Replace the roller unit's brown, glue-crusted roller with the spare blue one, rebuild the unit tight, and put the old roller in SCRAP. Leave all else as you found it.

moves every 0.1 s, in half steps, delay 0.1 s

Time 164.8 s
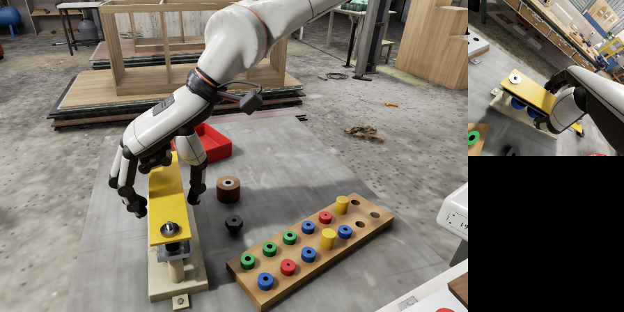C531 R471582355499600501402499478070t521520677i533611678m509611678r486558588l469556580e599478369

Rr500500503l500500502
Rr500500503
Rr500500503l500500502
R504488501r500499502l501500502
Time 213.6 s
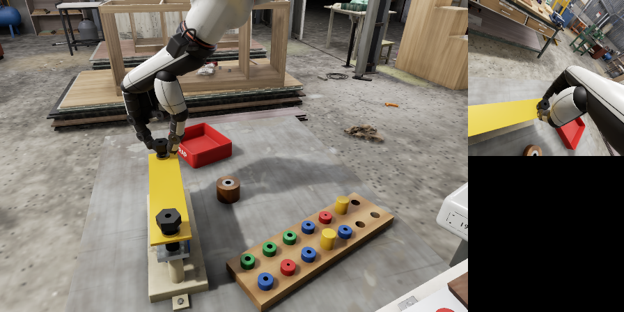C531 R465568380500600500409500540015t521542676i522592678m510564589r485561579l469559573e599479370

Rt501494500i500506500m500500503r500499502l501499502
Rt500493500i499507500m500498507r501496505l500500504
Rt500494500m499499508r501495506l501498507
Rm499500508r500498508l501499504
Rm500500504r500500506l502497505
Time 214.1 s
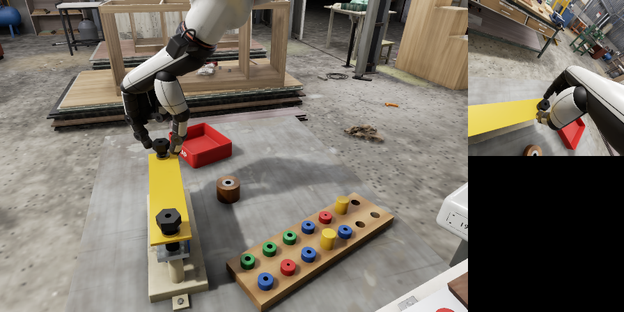C531 R465568380500600500409500540025t521535676i521599678m509563596r486557585l469557578e599479370

Rm500500503r500500504l501498504
Ri500499500m500500503r500500503l501498504
Rr500500503l500500503
Rm500500503
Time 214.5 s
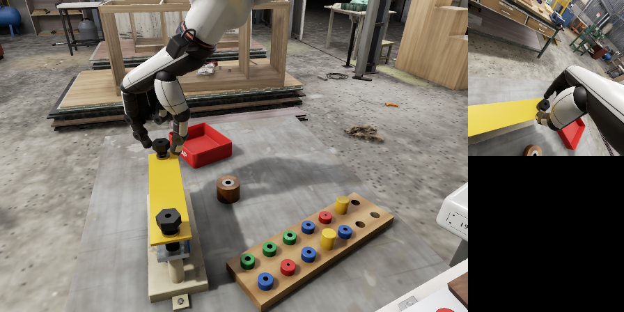C531 R465568380500600500409500540026t521534676i521600678m509562600r486557591l470555583e599479370

Rm500500503r500500502
Rm500500503
R509496502m500500503
R533494512500496500500
R555492520500492502500
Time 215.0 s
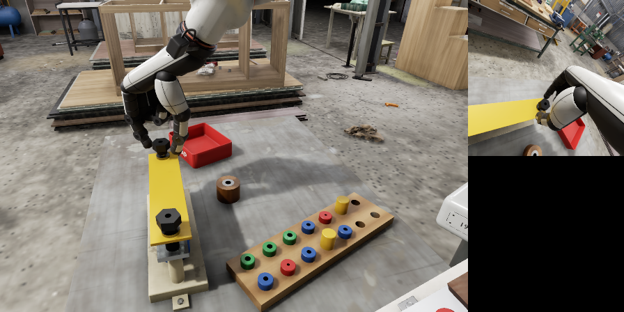C531 R467568381501600500408501540026t521534676i521600678m509562604r486557594l470555585e601477370

R563494508500492502500
R556498485500492500500
R536500464500490498500i501496499
R515500454500490498500
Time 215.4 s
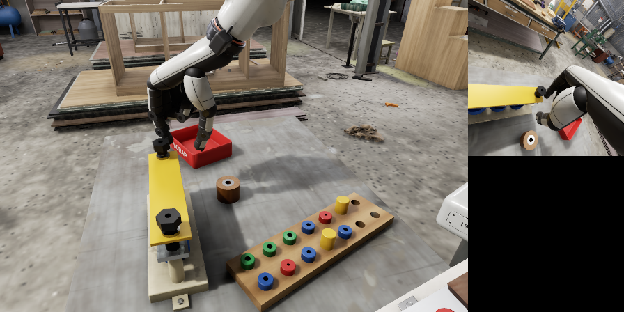C531 R478567381499600500406499534026t521534676i520601679m509562605r486557594l470555585e611471370

R489500453500490498500
R466500464500490498500
R453502489500490498500
R452502514500490498500i500505501
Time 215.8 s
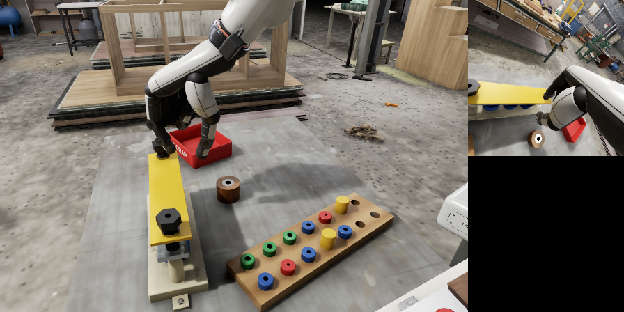C531 R475567373500600501404500527023t521534676i522594677m509562605r486557594l470555585e607474369

R462500536498490500500i499506501
R482500551498492500500i498507501
R509500557500492502500i497506501
R533500544500492502500
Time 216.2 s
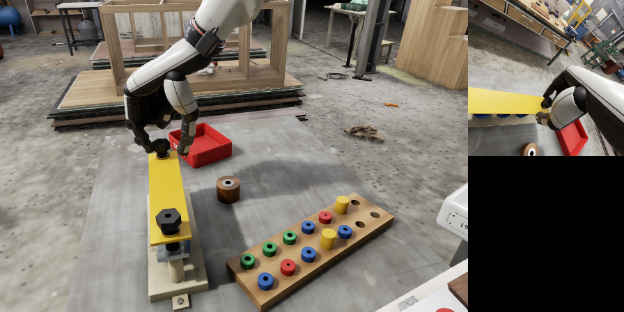C531 R468568380501600500402501520027t521534676i522603678m509562605r486557594l470555585e603476373

R549498521500492500500i499497500
R553498498500492500500i500495499
R542498473500492500500i500495499
R524498458500490500500i501494499
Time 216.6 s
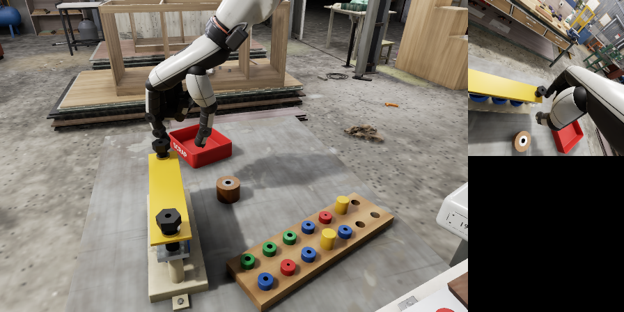C531 R478568384500600500401500514027t521534676i520603678m509562605r486557594l470555585e611472373

R496500452500490498500i501496500
R473502458500490498500i501500500
R457502478500490498500i501503501
R449502502500490498500i500505501
